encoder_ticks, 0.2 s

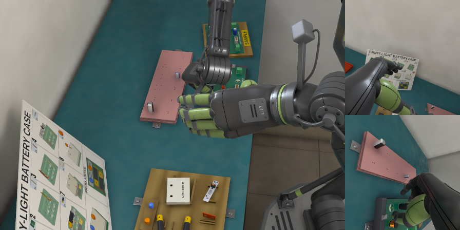R joints 95 15 -118 95 75 -104 119, 444 -158 69, -31 -32 -90, 69 -72 2, 26, tips 15 18 125, 15 75 126, 7 44 74, -10 40 66, -22 39 59. L joints 62 63 -10 108 90 -82 72, 467 282 463, 22 -81 -55, -96 -27 1, 96, tips 15 12 123, 21 -106 124, 4 -106 125, -13 -107 122, -28 -104 102. Torso joints 408. Base. Camera 552 880 1022, -1 -71 -71, -100 7 -5
3129,2215,700,3132,2899,863,3398,26,15,18,125,15,75,126,7,44,74,-10,40,66,-22,39,59,2755,2770,1938,3274,3072,1113,2865,96,15,12,123,21,-106,124,4,-106,125,-13,-107,122,-28,-104,102,408,0,0,2048

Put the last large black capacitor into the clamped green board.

3134,2290,726,3159,2801,969,3498,26,15,18,125,15,74,126,7,44,74,-10,40,66,-21,39,60,2757,2770,1938,3273,3072,1112,2865,96,15,12,123,21,-106,124,4,-106,125,-13,-107,122,-28,-104,102,408,0,0,2048
